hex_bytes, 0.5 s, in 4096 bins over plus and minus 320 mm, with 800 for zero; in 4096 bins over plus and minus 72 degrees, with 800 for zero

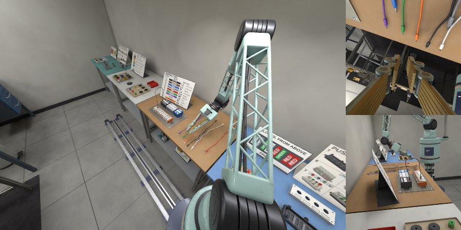R 144 745 592, -71 56 -41, 62 24 -75, 18. Base. Head -20 44. Camera 861, 0 70 72, 100 0 0

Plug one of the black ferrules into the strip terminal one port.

88E90C8D876A7938EEE51800800800800800
